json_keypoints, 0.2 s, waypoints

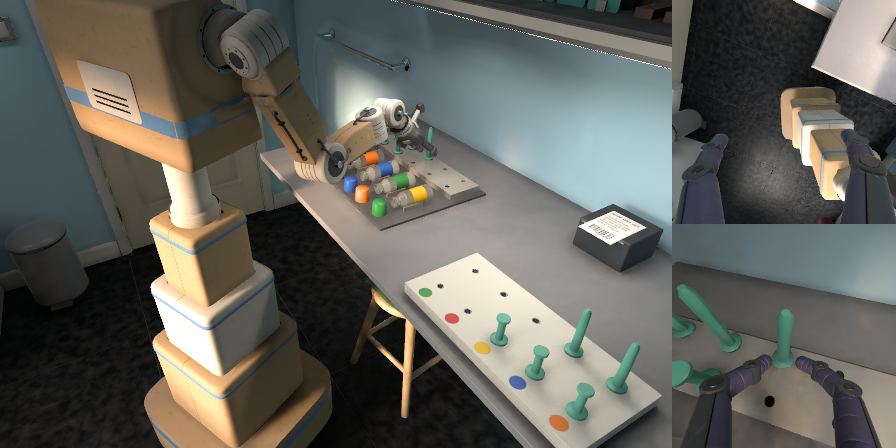R 571 -352 55, 69 -14 -71, -19 -98 0, 26, tips 0 -22 146, 0 21 147. L 272 215 200, 0 0 -100, 0 -100 0, 126, tips 0 75 146, 0 -74 147. Base. Camera -563 -919 671, 64 52 -57, 61 -79 -4
{"right": {"points": [488.3, -335.3, 139.8, 575.9, -329.0, 54.8, 567.1, -374.2, 54.8], "thumb": [0.0, -21.7, 145.7], "index": [0.0, 20.9, 146.5]}, "left": {"points": [272.6, 215.5, 319.7, 272.4, 142.3, 199.8, 272.3, 288.4, 199.7], "thumb": [0.0, 74.6, 146.0], "index": [0.0, -74.0, 146.6]}, "base": [0.0, 0.0, 0.000]}

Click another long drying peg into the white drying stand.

{"right": {"points": [499.9, -336.8, 126.4, 587.0, -336.7, 42.1, 580.2, -370.7, 42.1], "thumb": [0.0, -15.9, 145.7], "index": [0.0, 14.0, 146.6]}, "left": {"points": [272.2, 215.0, 319.9, 272.0, 141.8, 200.0, 272.0, 287.9, 199.9]}, "base": [0.0, 0.1, 0.000]}
